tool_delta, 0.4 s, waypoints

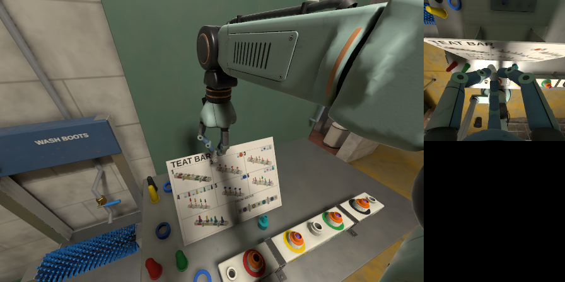R 16 259 339, 0 100 1, 99 0 -13, 14, tips 0 -15 146, 12 7 146, -13 8 146. Base. Camera 574, 0 56 83, 100 0 0

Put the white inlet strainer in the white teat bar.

R434615571499500536487t500508496i489494494m511494494 B500500500
